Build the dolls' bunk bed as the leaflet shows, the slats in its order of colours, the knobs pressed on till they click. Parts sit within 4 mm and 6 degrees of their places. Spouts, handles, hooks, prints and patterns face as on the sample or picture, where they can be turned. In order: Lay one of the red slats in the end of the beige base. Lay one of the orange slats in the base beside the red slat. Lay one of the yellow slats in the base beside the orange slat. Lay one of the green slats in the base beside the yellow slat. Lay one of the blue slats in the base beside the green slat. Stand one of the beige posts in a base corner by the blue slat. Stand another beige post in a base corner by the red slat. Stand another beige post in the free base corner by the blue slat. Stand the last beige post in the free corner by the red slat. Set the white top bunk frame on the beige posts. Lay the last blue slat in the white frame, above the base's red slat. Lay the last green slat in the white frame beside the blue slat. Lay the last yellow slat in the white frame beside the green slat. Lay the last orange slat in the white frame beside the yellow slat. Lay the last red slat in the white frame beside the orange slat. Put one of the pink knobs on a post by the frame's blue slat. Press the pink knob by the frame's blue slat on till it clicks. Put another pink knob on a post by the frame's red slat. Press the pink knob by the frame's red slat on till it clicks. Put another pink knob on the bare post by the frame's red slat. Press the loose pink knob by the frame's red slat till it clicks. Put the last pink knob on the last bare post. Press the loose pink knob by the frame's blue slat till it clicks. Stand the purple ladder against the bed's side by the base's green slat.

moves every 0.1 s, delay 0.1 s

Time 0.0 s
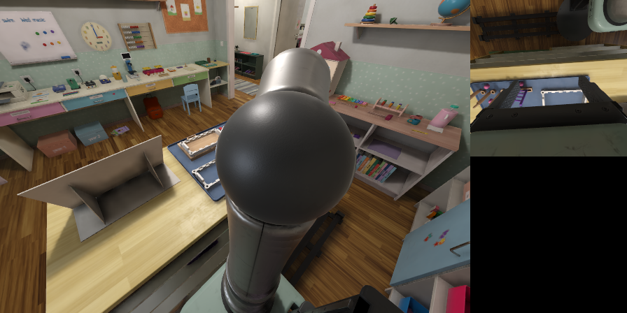C542 R541584363500600500426500433110e512519277

hold
R500498500
R500492500e500492500
R500484500e500483500
R500477500e500478500
R500473500e500479500
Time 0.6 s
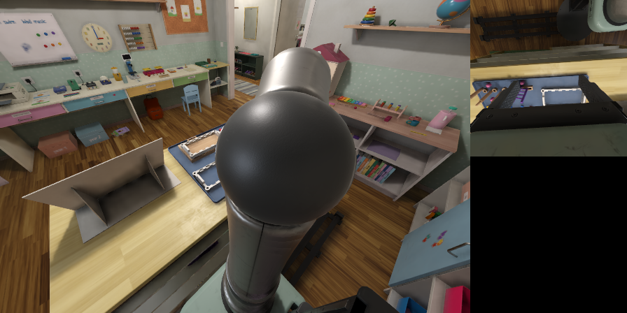C542 R541583362500600500426500433110e512520277

R500476500e500480500
R500481500e500480500
R500482500e500480500
R500481500e500480500
R500481500e500480500
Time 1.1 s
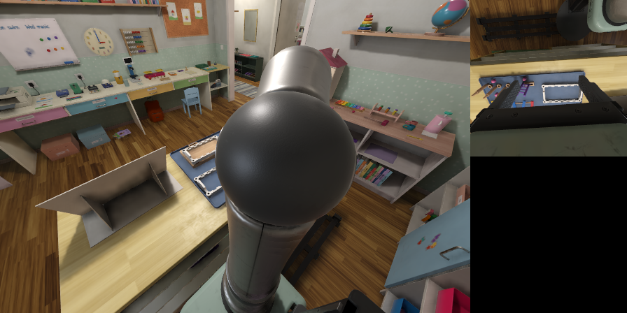C542 R541582362500600500426500433110e512519277

R500481500e500480500
R500485500e500480500
R500492500e500486500
hold
hold
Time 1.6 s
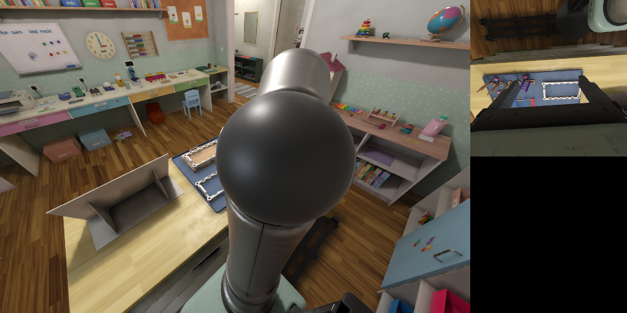C542 R541584362500600500426500433110e512519277

hold
hold
hold
B500496500
B500488500
B499477500
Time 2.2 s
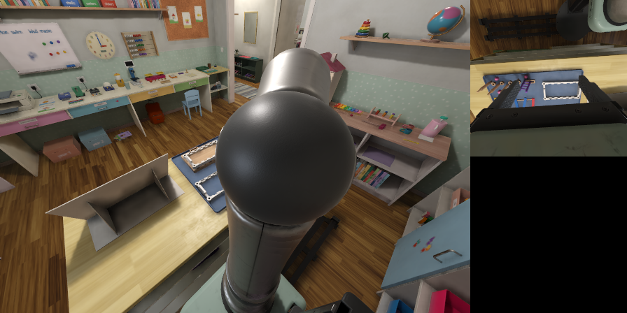C542 R541583363500600500426500433110e512519277

B499467500
B500458500
B499450500
B498443500
B499438500
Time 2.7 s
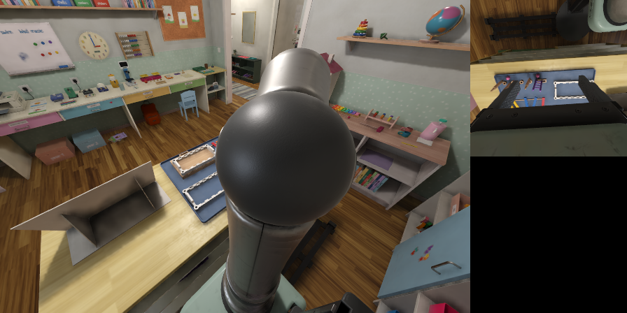C542 R541584362500600500426500433110e512519277

B499435500
B499434499
B499435499
B498437500
B499441500
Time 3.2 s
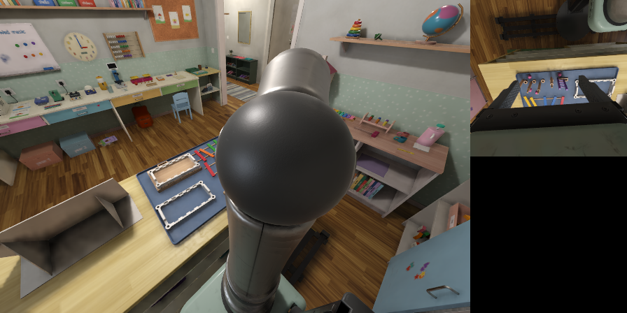C542 R541584362500600500426500433110e509519274

B499447500
B499454500
B500463500
B499473500
B499483500
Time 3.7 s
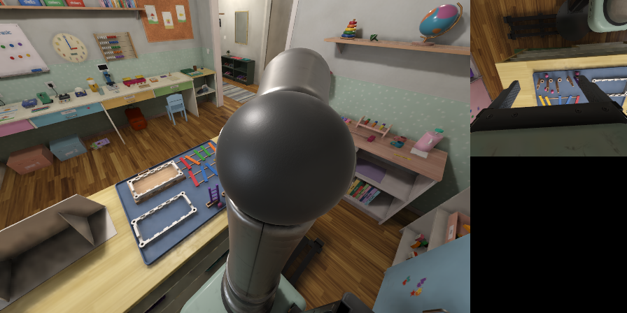C542 R541584362500600500426500433110e511519275

hold
hold
hold
hold
hold
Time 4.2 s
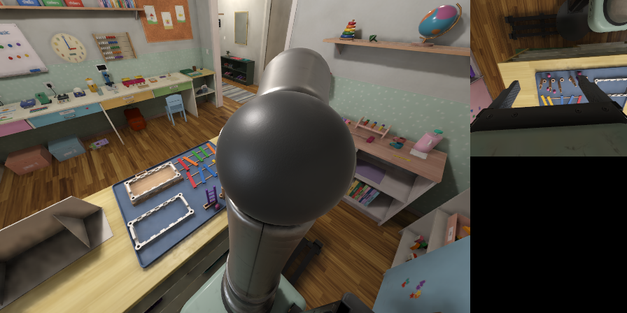C542 R541583362500600500426500433110e512519277

hold
hold
hold
R489501501501498500500
R477502502503495500500
R467502503504493500500
